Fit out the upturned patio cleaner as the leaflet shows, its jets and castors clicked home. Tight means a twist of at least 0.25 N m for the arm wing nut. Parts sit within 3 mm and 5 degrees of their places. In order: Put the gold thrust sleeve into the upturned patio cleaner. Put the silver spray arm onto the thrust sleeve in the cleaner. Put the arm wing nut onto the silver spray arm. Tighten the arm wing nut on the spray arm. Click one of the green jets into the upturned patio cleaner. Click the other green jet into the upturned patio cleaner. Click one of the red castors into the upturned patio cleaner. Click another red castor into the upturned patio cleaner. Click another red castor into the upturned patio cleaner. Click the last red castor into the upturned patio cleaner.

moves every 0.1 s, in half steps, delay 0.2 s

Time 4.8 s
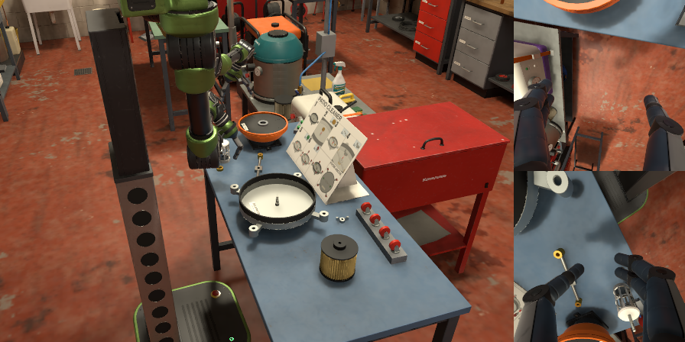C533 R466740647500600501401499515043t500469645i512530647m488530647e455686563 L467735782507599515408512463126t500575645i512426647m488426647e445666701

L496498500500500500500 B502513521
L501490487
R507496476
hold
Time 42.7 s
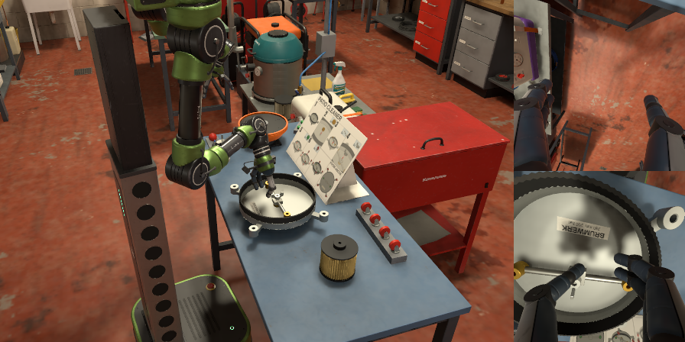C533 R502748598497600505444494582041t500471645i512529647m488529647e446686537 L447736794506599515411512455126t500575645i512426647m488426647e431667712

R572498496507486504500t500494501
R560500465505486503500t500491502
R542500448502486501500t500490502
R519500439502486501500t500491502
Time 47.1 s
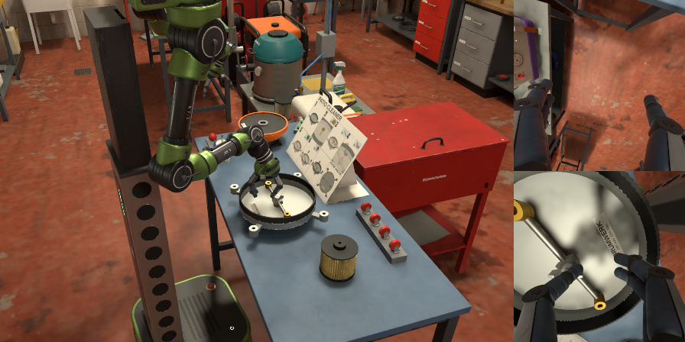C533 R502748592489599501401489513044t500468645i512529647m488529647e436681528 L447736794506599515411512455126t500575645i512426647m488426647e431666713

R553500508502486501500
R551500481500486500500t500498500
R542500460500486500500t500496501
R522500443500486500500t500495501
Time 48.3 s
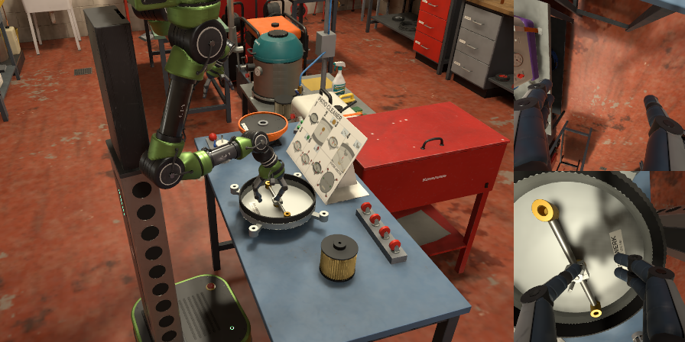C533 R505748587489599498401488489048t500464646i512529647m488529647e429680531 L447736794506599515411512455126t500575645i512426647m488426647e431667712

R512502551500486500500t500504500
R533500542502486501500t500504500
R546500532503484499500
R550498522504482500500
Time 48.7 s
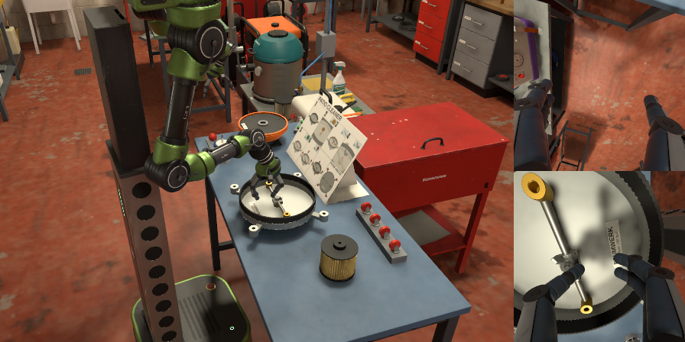C533 R504749591489599496402488484040t500472645i512529647m488529647e433681528 L447735793506599515411512455126t500575645i512426647m488426647e431666713

R548496509503482499500t500491503
R540494498503482499500t500484504
R533496487504484498500t500477505
R530496480502484497500t500471506
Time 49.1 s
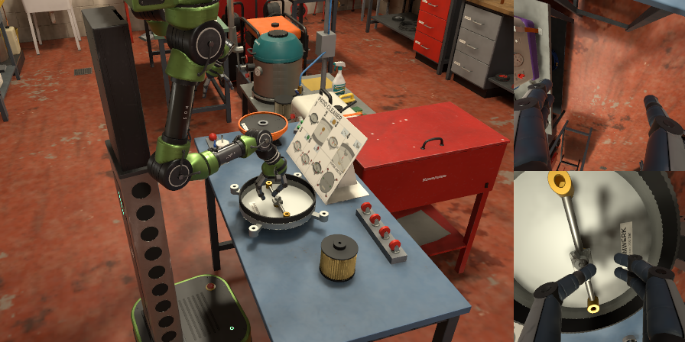C533 R509749592488599496404487476024t500488641i512529647m488529647e434683534 L446735793506599515411513455126t500575645i512426647m488426647e431666712

R528496477502484497500t500466506
R518504481501486498500t500468504
R510506492500486500500t500491501
Rt500508499
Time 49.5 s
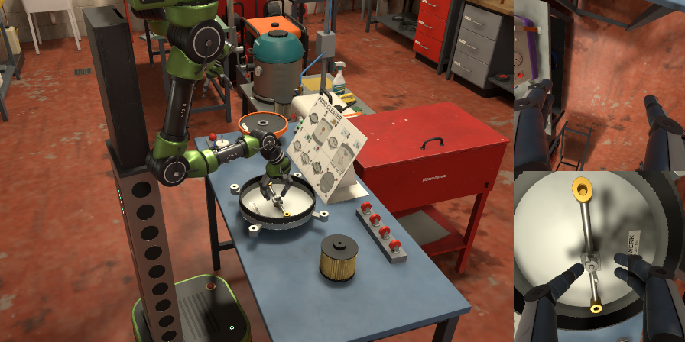C533 R513749590489599495406488467049t500463647i512529647m488529647e432683537 L447736794506599515412512455126t500575645i512426647m488426647e431666713

R498498503500494500500t500513499
Rt500510499
R498498499t500505499
hold
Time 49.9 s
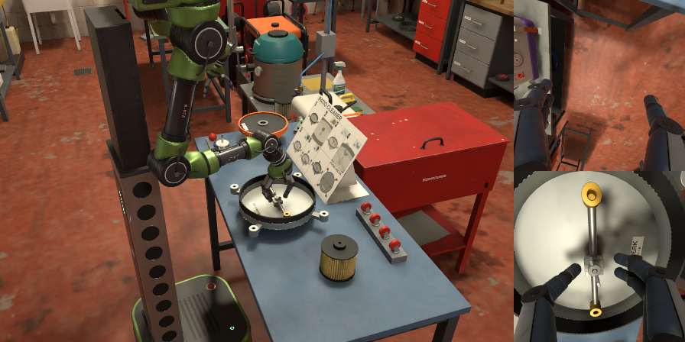C533 R514749589489599495408488463046t500466646i512529647m488529647e432683537 L447736794506599515411512455126t500575645i512426647m488426647e431667712

hold
hold
R501500498t500502500i500497500m500497500
R500500500t500510500i500494500m500495500
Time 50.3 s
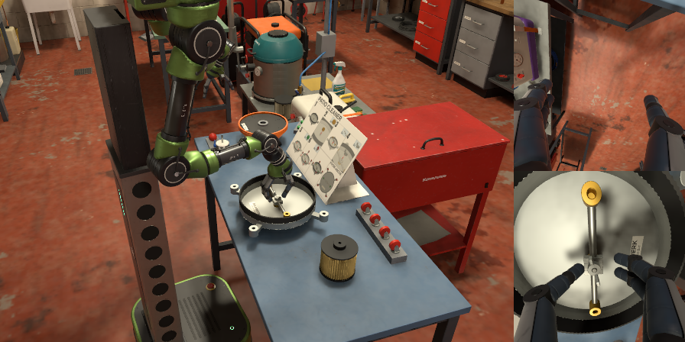C533 R514749589489599495408488462042t500470645i512529647m488529647e432683537 L447736794506599515411512455126t500575645i512426647m488426647e431667712

R502500501500498500500m500495500
R503502502t500505500i500494500m500495500
R504502500t500503500i500495500m500495500
R504502500t500502499i500497499m500498499
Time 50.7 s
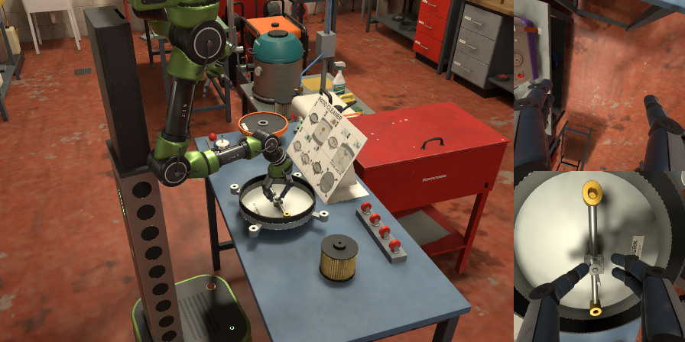C533 R514749590489599495408488462029t500478645i512524647m488525647e432683538 L447736794506599515411512455126t500575645i512426647m488426647e431667712

R504500500501498498500t500510497i500493498m500493498
R504500500t500503499i500497499m500498499
Rt500507498i500493498m500494499
Rt500495502i500502501m500501501
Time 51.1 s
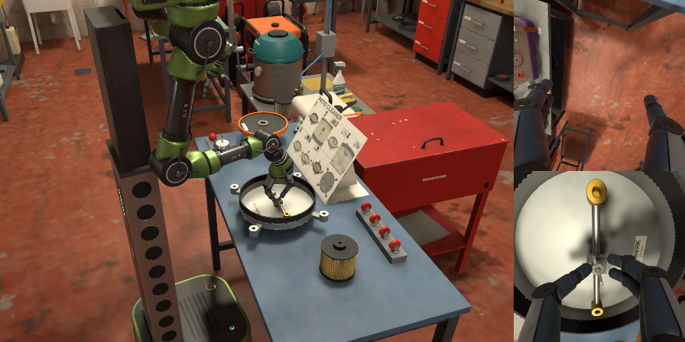C533 R515749590490599495409488461019t500483644i512518646m488519645e433683538 L447736794506599515411512455126t500575645i512426647m488426647e431667712

hold
hold
R499500497502516501500
R498500496502530501500
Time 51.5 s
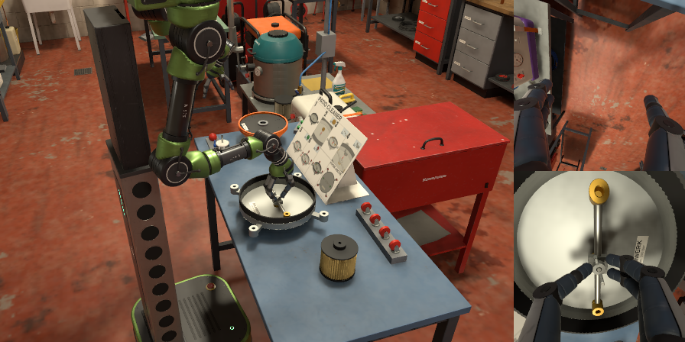C533 R515749590490599495409489461021t500481645i512518646m488519646e433683538 L447736794506599515411512455126t500575645i512426647m488426647e431667712

R498500496500544500500
R497500498500548500500
R498498496500550500500
R498498496500550500500
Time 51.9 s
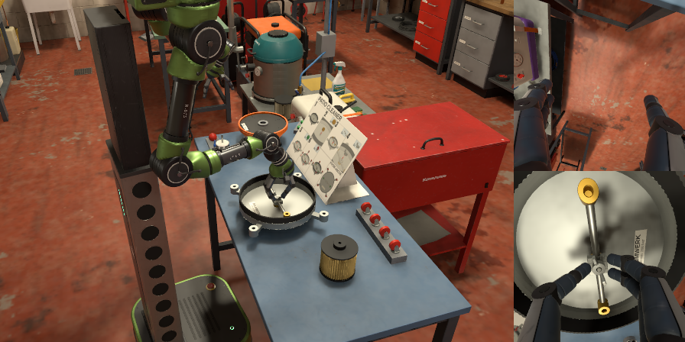C533 R515750590489599497404488476023t500479645i512519647m488519646e434683538 L447736794506599515411512455126t500575645i512426647m488426647e431667712

R498498496500550500500
R498500496500550500500
R497500498500546500500
R497500498500542500500
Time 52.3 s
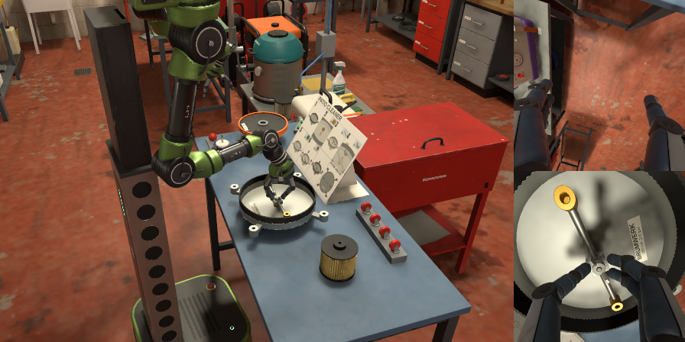C533 R515749590488599500401488503023t500479645i512519647m488519646e435684537 L447736794506599515411512455126t500575645i512426647m488426647e431667712

R497500498500536500500
R498500496500532500500
R498500496500530500500
R498500496500530500500
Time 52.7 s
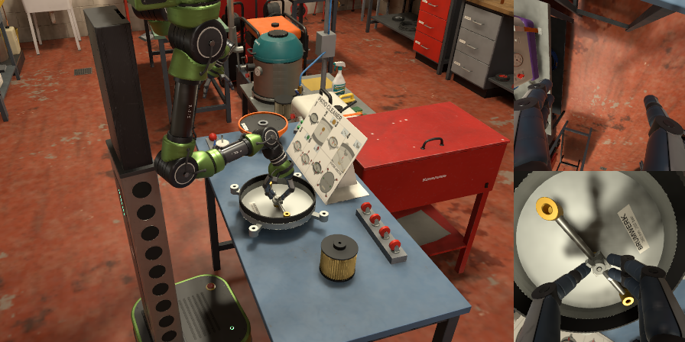C533 R514749590489599503404488526023t500479646i512519647m488520646e437684538 L447736794506599515411512455126t500575645i512426647m488426647e431667712

R497500498500530500500t500501500m500499500
R497500498500530500500
R495500497500530500500t500502500
R497500498500528500500m500497500
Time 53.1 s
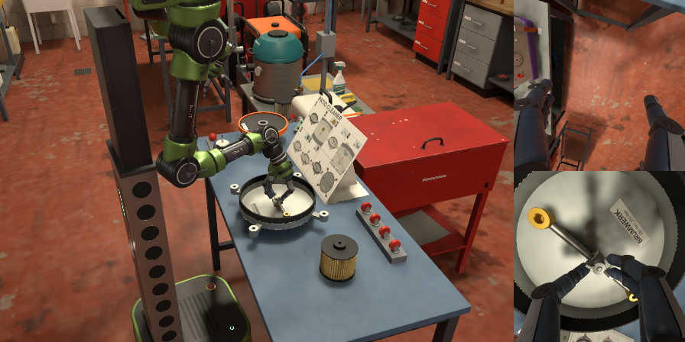C533 R514749590490599505409489541025t500478646i512519647m488521647e439685538 L447736794506599515411512455126t500575645i512426647m488426647e431667712

R498500496500524500500t500503499
R498500496500518500500t500504499
R498500496500514500500m500496499
R499500497500496500500
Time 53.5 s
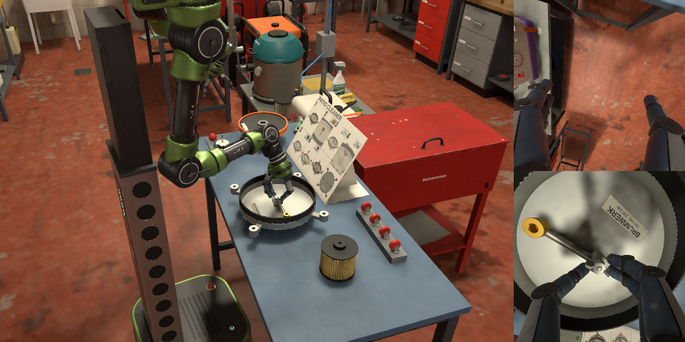C533 R514749590491599506416489553026t500478646i512519647m488521647e440685538 L447736794506599515411512455126t500575645i512426647m488426647e431667712

Rt500505499m500495499
hold
Rm500495499
Rt500505498
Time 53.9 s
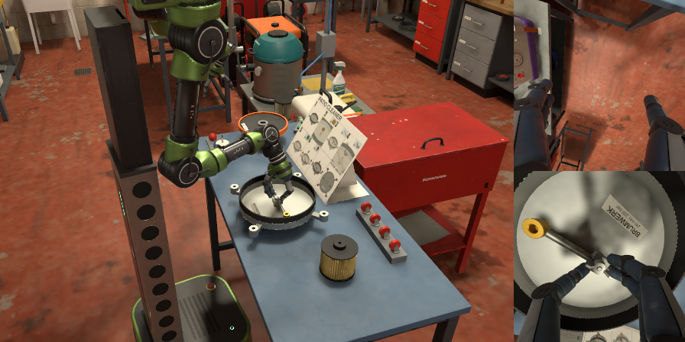C533 R514749590491599506415489552025t500478646i512519647m488521647e440685539 L447736794506599515411512455126t500575645i512426647m488426647e431667712

Rt500498499i500507500m500502499 L503494495501504498500t500493500i500507500m500507500
Rt500487499i500515500m500512499 L510480492502516497500t500488500i500512500m500512500
Rt500476499i500523500m500522499 L522468485500532496500t500488500i500512500m500512500
Rt500471498i500521500m500528498 L540456479498550496500t500489500i500511500m500511500
R499490497t500484500m500517500 L559448470496568500500t500489500i500511500m500511500
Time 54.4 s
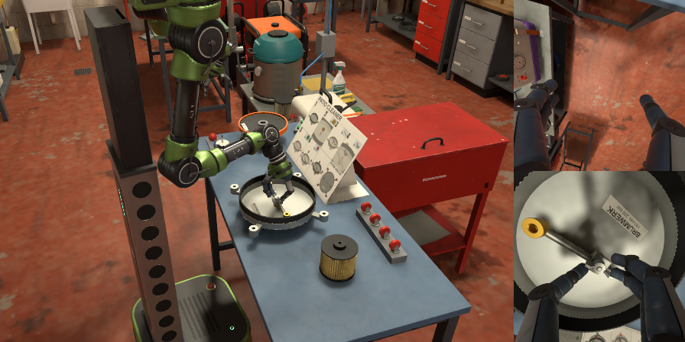C533 R514749590491599506415489552038t500472645i512528647m488526647e440685539 L448735794508599515410513459114t500566646i512435647m488435647e431667712

R498472496t500495500m500507500 L579440460494584506500t500489500i500511500m500511500
R491448492t500502501 L594432453494592510500t500489500i500511500m500511500
R473426482 L607430447494590515500t500489500i500511500m500511500
R454410468m500499500 L613430445494580515500t500489500i500511500m500511500
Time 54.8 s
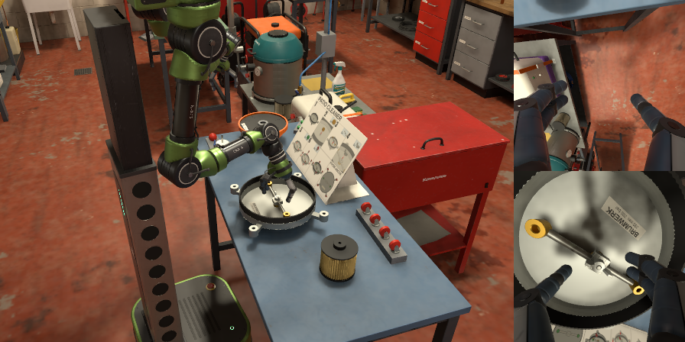C533 R514747590491599506415489552077t500452645i512545647m488547646e440685538 L458727789512599509401512495088t500553646i512448647m488448647e433670707

R432398453500502500500 L610436446495564516500t500489500i500511500m500511500
R446404445501510498500 L598446451496546514500t500489500i500512500m500512500
R510430443505530496500 L585458457498530511500t500488500i500512500m500512500
R580458442506550494500 L571470465498518508500t500488500i500512500m500512500
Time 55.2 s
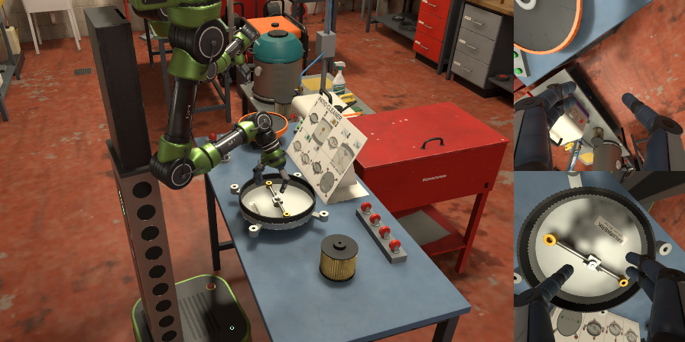C533 R507733586491599506416489553075t500453645i512545647m488546646e435683533 L475716781506600502407505536063t500540646i512461647m488461647e440671702

R627478433508562491500 L556486472499508506500t500494500i500504500m500504500
R641484420506564490500 L541496482t500490497i500508498m500508498
R636482401504562489500 L523500488t500495500i500506500m500506500
R625480385503560488500 Lt500490497i500508498m500508498
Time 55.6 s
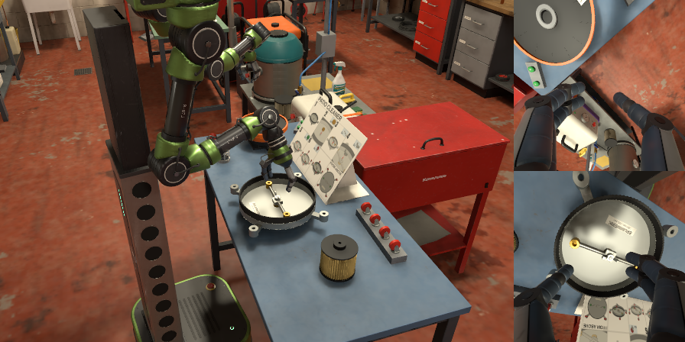C533 R518726576497599512431489572075t500454645i512545647m488546646e432683539 L486712775501600500411501546040t500529646i512471647m488471647e448669701

R610476372501558487500 L500496493500500500500t500501501i500500501m500500501
R598474360499556486500 L496496495t500501500i500500501m500500501
R586472353498554487500 Li500499501m500499501
R575470347497552489500 Lt500501501
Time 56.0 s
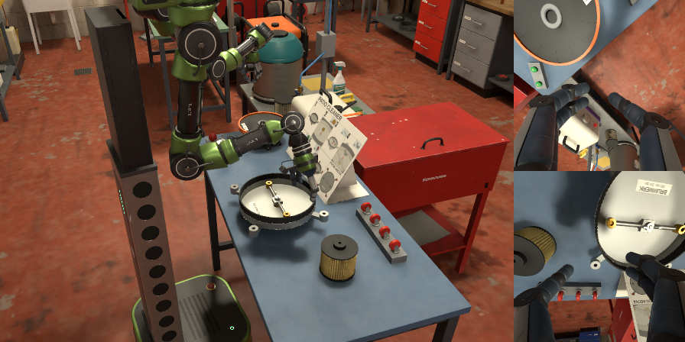C533 R538723559507599514457491590075t500454645i512545647m488546646e442687552 L489712775500600500411500546028t500522644i512477646m488477646e449668700

R561470344497550489500
R550468339497548489500
R536466336497546489500
R522464332496544491500
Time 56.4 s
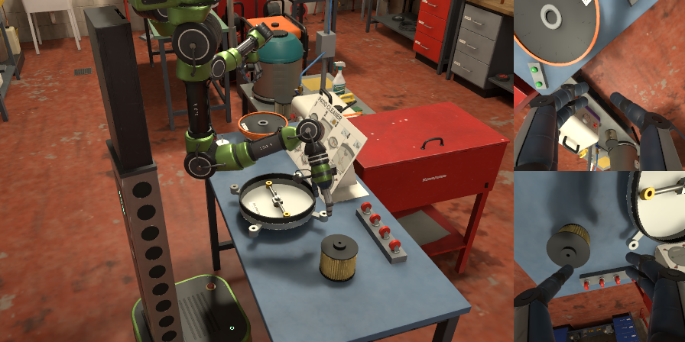C533 R550718536516598510484492598075t500454645i512545647m488546646e455688556 L489712775500600500411500546031t500524646i512477647m488477647e449668701

R508464331495544493500
R497464334493542492500
R489464341493540492500
R480466352495538493500
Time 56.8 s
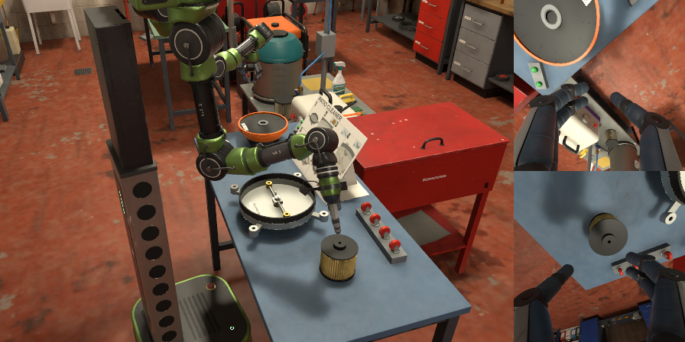C533 R554713510523597505507493600075t500454645i512545647m488546646e465688553 L488712775500600500411500546031t500524646i512477647m488477647e449668700

R476468366494534494500
R473472384496530495500
R471476402495524497500
R474478422497520498500
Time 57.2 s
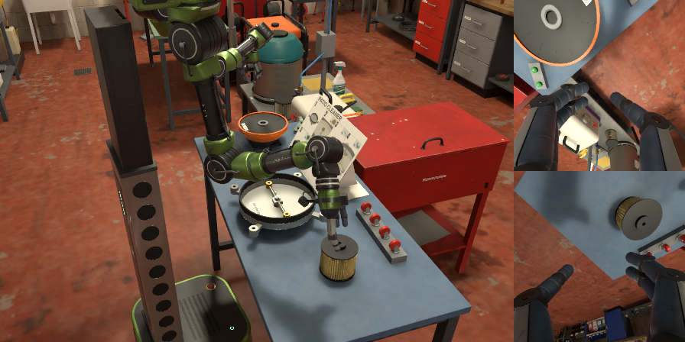C533 R551707487527596498527495596075t500454645i512545647m488546646e473687547 L489712775500600500411500546031t500524646i512477647m488477647e449668700

R477484440497514498500
R483488458497510498500
R489492475
hold
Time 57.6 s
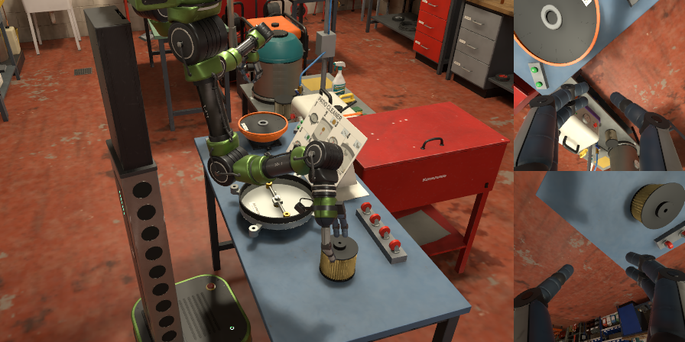C533 R547704474528596493537496593075t500454645i512545647m488546646e476686542 L489712774500600500411500546031t500524646i512477647m488477647e449668700

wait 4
R497500501
L497500501
hold
hold
hold
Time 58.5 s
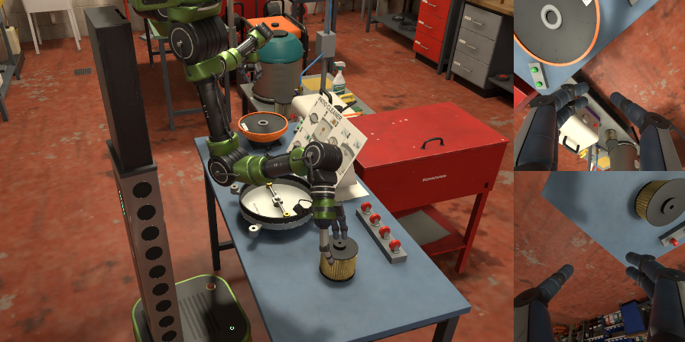C533 R547704472528596492539497592075t500454645i512545647m488546646e476686541 L489712775500600500411500546031t500524646i512477647m488477647e449668700

hold
B499503494
B498509481
B497516464
R494496503 B497523449
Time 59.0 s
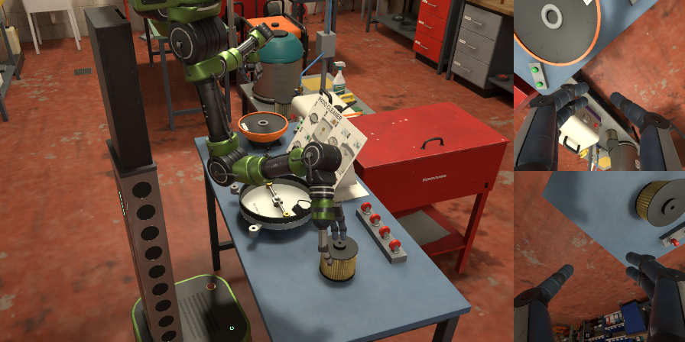C533 R545704471528596491540497592075t500454645i512545647m488546646e476686541 L490712774500600500412500547031t500524646i512477647m488477647e449668701

B496528438
B496532431
B496533428
B496533428
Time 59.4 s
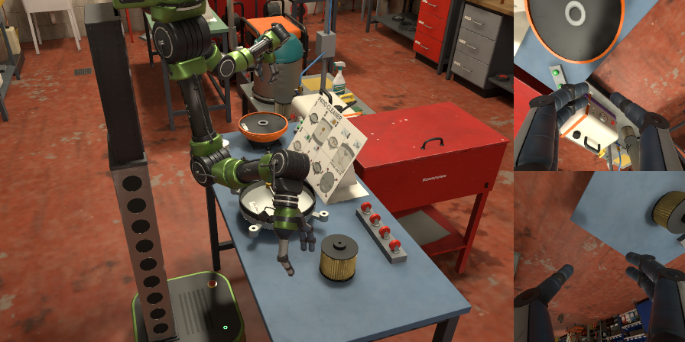C533 R518704461526596487553497585075t500454645i512545647m488546646e463686542 L511712769500600500420500560031t500524646i512477647m488477647e458668703

B496530433
B496526442
B497520454
B498514469
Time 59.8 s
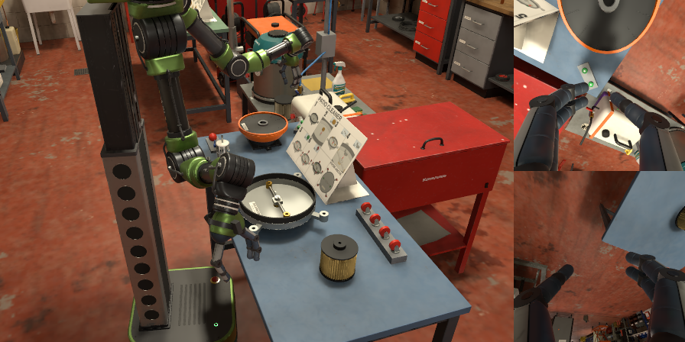C533 R483703456523596482569497572075t500454645i512545647m488546646e444686545 L537712759500600500434500575031t500524646i512477647m488477647e472668704

B499506486
hold
hold
hold
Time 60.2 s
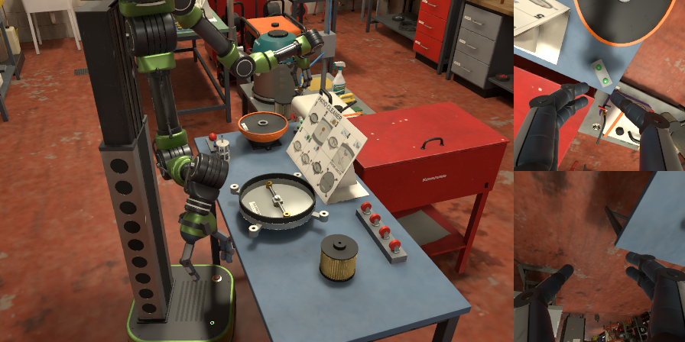C533 R469703456522596480574497567075t500454645i512545647m488546646e435686548 L546712754500600500439500580031t500524646i512477647m488477647e479668703

hold
hold
hold
hold
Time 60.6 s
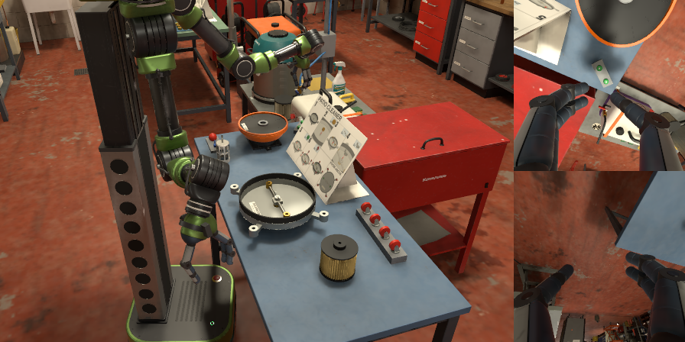C533 R469704455522596481574497567075t500454645i512545647m488546646e435686548 L546712753500600500439500580031t500524646i512477647m488477647e479668703

hold
hold
hold
R498506500e500506500 L498506500e502506500
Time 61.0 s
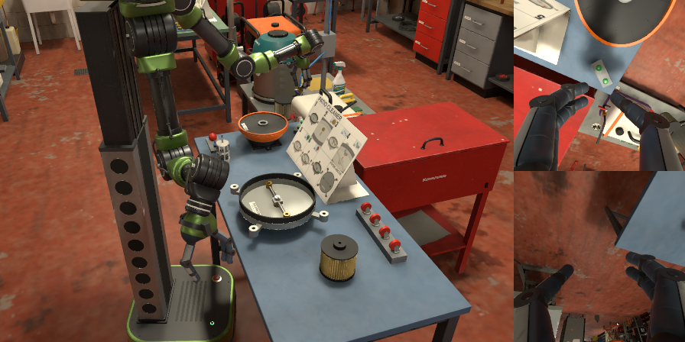C533 R469704455522596480574497567075t500454645i512545647m488546646e435686548 L546712753500600500439500579031t500524646i512477647m488477647e479668703

R498518500e500520500 L498518500e502518500
R498536502e500536500 L496538502e502536500
R498554502e500550502 L498554500e502548500
R498566502e500556504 L498566500e500556500
